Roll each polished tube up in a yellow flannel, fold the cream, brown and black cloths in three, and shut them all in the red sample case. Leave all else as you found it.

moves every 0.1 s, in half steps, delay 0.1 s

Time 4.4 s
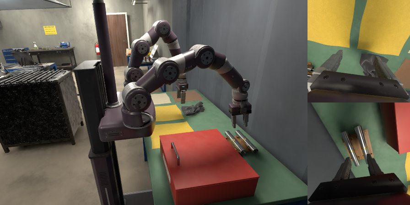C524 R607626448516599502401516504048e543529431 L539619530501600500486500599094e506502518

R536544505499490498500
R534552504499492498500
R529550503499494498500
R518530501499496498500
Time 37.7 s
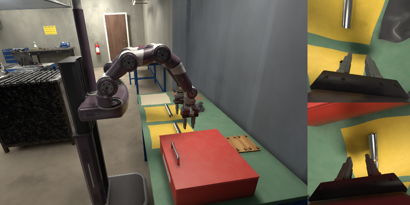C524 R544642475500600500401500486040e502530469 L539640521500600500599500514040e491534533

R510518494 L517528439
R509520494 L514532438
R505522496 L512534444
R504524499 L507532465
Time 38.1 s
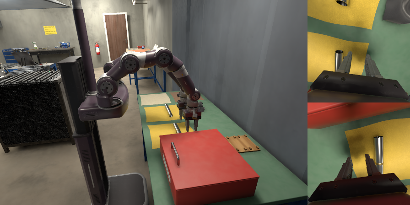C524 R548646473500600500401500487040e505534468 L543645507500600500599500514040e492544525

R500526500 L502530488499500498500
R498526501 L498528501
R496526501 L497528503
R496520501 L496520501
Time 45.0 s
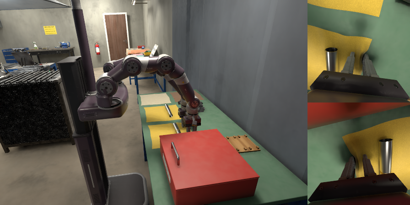C524 R548656472501600500401501487027e507542468 L544656503501600500599499513027e493555522

R498504501500500500497 L499506503502500499497
L498506501502500499500
R500504500499500498497 L498506501500500500497
hold
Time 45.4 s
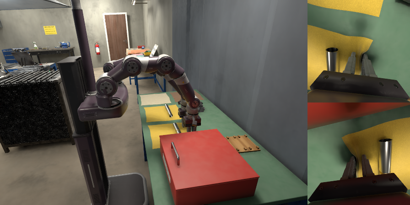C524 R548656472500600500401500487021e507542468 L544656503501600500599499513021e493555522

R498504501
hold
R498504501502500499492 L499506503501500497491
hold
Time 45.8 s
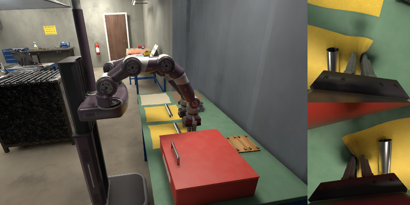C524 R548656472501600500401501487018e507542468 L544656502500600500599500513019e493555522

R498504501500500500496 L497506503500500500496
hold
R498504501500500500497 L497506503500500500497
hold
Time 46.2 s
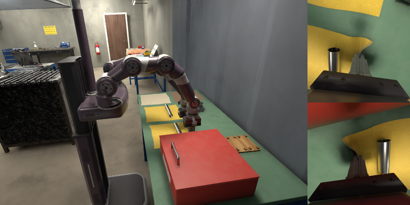C524 R548656472501600500401501487004e507542468 L544656503501600499599499513003e493555522

L496506501
hold
hold
R496498501 L496500501502500499500
R496492501 L494496502
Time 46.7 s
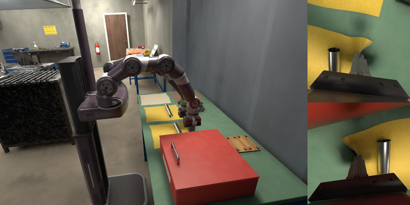C524 R548656472501600500401501487002e507542468 L544656503501600500599499513002e493555522

R496486500499500498500 L494490502
R494482500 L494484500499500498500
R492480501500500496500 L492480501500500496500
R491480499501500493500 L492480501501500493500
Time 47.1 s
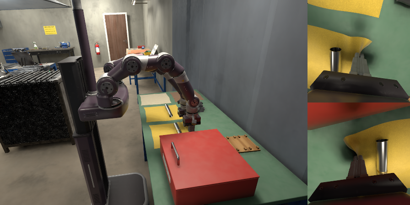C524 R547654472502600500401502487002e506540468 L543654502502600500599498513002e493552522

R491478499501500491500 L489480500501500493500
R491480499501500493500 L489480500501500493500
R492480501501500493500 L492480501501500491500
R492482501501500493500 L492482501
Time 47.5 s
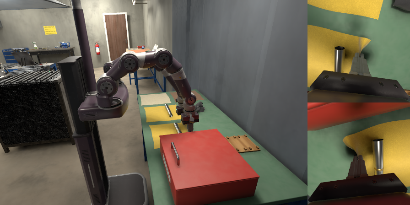C524 R546650472508600501401508487002e504534467 L542650502508600501599492513002e490546521

R494488500 L494488500500500496500
R496494500499500498500
hold
hold
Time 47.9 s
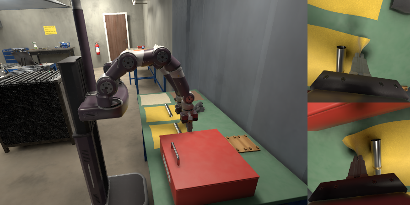C524 R545648472510599501401510487002e502532467 L541648502511599501599489513002e489542521

hold
hold
R499498503 L497498503
R500498504
hold
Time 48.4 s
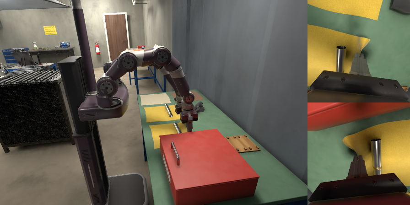C524 R545648472510599501401510487002e502532467 L541648502511599501599489513002e489542521

L499498503
hold
hold
R491492499500500494500 L492492501502500495500
R485486500502500488500 L486486501502500488500
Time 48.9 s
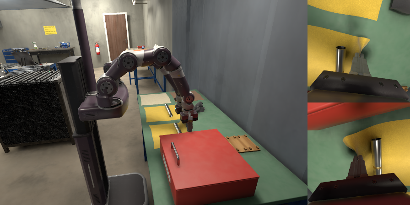C524 R545648472511599501401511487002e502532467 L541648503511599501598489513002e489542521

R482482499501500487500 L482484499501500487500
R482484499502500488500 L482484499501500487500
R485484500502500488500 L485484500502500488500
R485484500501500487500 L485484500502500488500
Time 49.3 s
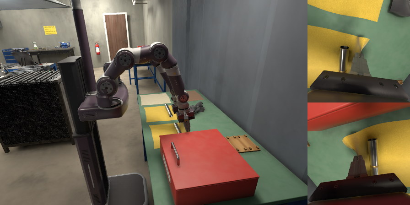C524 R542645472520598503403520487002e499527467 L538645502520598503597480513002e486537520

R480486497502500484500 L480486499502500484500
R473488498501500482500 L473488498503500481500
R471488497501500482500 L469488497503500481500
R470490495501500482500 L469488497503500481500
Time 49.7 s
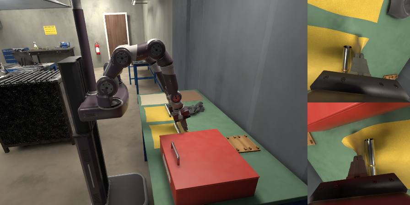C524 R538642472531595504406531487002e495523466 L534643502531595504594469513002e480532518

R473494496501500482500 L471494498501500482500
R473500496501500482500 L473500498501500482500
R473502496501500482500 L474502500502500484500
R473502496502500484500 L473502498502500484500
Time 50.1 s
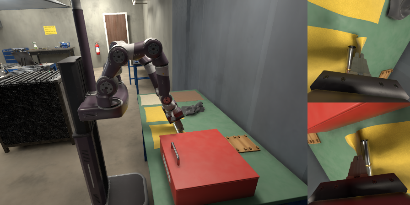C524 R532642471543590506411543488002e492522466 L528642501543590505589457512002e471533519

R473504498502500484500 L474504500502500484500
R475508497501500482500 L474508500503500481500
R475510497501500482500 L474510500501500482500
R475508497502502484500 L476508499502500484500
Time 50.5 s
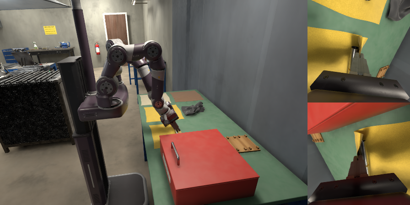C524 R527643470553584507417554488002e492525466 L523643500554584507583446511002e461537520

R482504499 L483504500503500490500
R493502499500500496500
L499500503
hold
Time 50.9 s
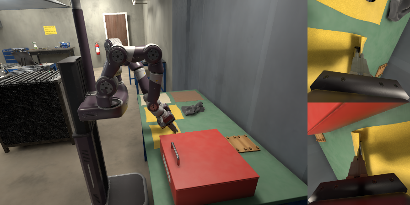C524 R524644470558581508420559489002e492529466 L520644500558581508580441510002e456541520

hold
hold
hold
hold
R494502500 L494502502499500498500e500502496
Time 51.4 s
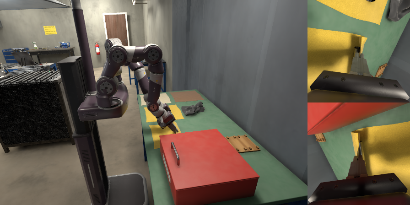C524 R525644470558581508420559489002e492529466 L521644500558581508580441510002e456541520

R491504499499500498500 L490506502e500502494
R488506498499500496500 L487506501501500497500e499504492
R488506498500500496500 L487506501501500497500e499504492
R488506498500500496500 L487506501500500496500e499504492
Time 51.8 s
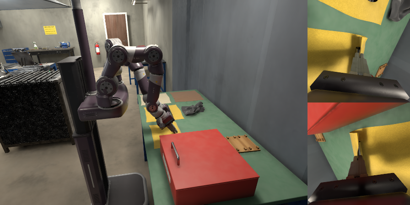C524 R523645470559580508421560489002e492530466 L519645500559580508580440510002e456541519

R488506498 L487508501
R489508500 L490510502501500497500
R491512499 L490512502
R491512499 L490512502
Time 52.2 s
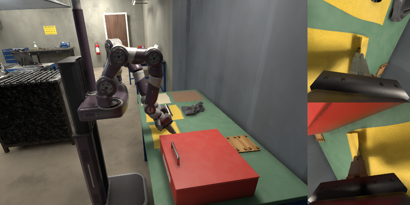C524 R521647469561579509422561489002e493533466 L518647499561579508578438510002e456542518

R491510499 L490512502
R493506499
hold
R498498501499502498500
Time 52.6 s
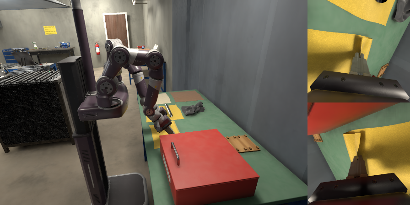C524 R520650469561579509422561489002e494536466 L516650499561579508578438510002e455544518

hold
hold
hold
R500498500500500500518 L496498501500498500518
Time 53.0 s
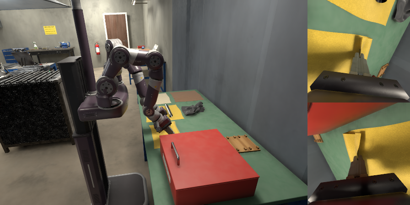C524 R520650469561579508422562490002e494536466 L516650499561579508578438510002e455544518

R497494499 L496496501
R496490500 L494492502
R489486500 L489486500501500502500
R483484500499500503500 L482482499
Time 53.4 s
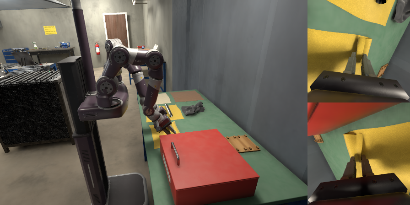C524 R520649469561579508422561490020e493535466 L516649499561579508578439511020e455544518

R480480499500500504500 L480482499500500504500
R480480499500500504500 L482482499
R487488499 L487488501499500503500
hold
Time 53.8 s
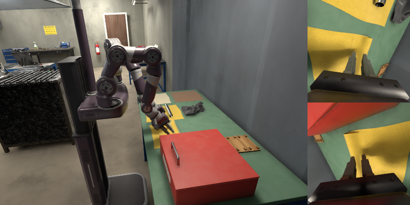C524 R516645469559580508420559490020e491531466 L512646499559580508580440511020e453540518

hold
hold
hold
R501494502499500507540 L500494500499500509540
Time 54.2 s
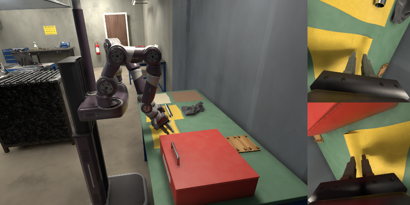C524 R516645468559581508420559490020e491530466 L512645499559581508580441511020e453539518

R501488502498500516500 L502488499498500516500
R503484503497500520500 L503484501499500518500
R503484503497500520500 L501486504499500518500
R501486502497500519500 L501486502497500520500
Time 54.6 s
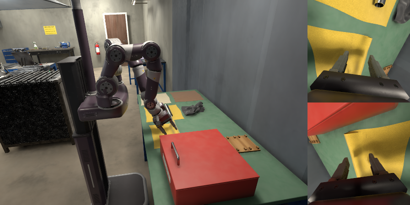C524 R517643469550587507414550489060e490525466 L512643499550586507586450511060e457535518

R501486502497500519500 L503486501497500520500
R505490502497500519500 L505488502497500520500
R508494503499500520500 L508494503497500519500
R510496503499500520500 L510498503497498519500
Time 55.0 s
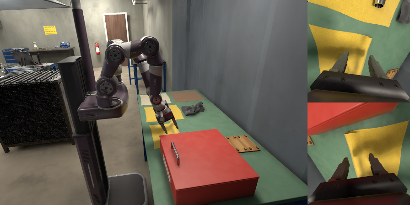C524 R518641469537593505408538488060e489519466 L514641499537593505592463512060e464528516

R510496503497500519500 L512498502499498518500
R510496503497500519500 L512496502499500518500
R510496504499498518500 L510496503497500519500
R510496504499500518500 L510496504497500519500
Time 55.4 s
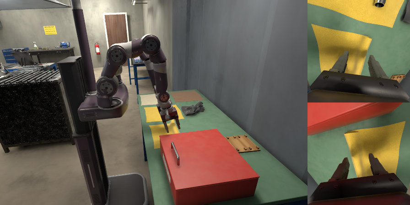C524 R520641469524597503404524487060e490517466 L516641499524597504596476513060e474524515

R509496505497500519500 L512496504499500518500
R509498505497500520500 L511498500497500519500
R510500504497500520500 L509500501496500521500
R510502503497500520500 L509502501496500521500
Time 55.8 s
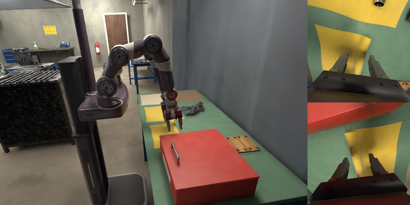C524 R523641469510599501401510487060e492518466 L519641500510599502599490514060e480525516

R510502503497500520500 L510502503497500520500
R510502503497500520500 L510502503497502519500
R510502503497500519500 L507502501497500519500
R505500502 L504500500498500512500
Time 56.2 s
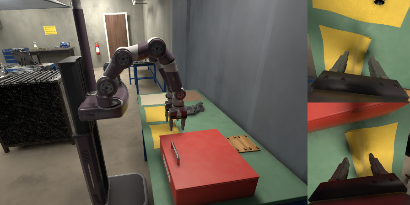C524 R525641470495600499401495487060e496521466 L521641500495600499599505513060e484529519

hold
R497498503500500500500
R496498501
hold
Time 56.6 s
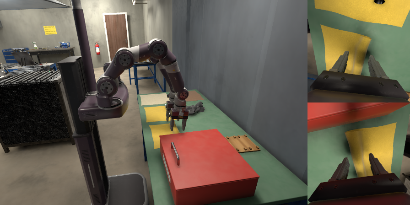C524 R526642470491600499401491487060e498523467 L522642500492600499599508513060e486531519

hold
hold
R499508503500500500494 L501508502498500501494
R501520502501500502500 L501518504499500503500
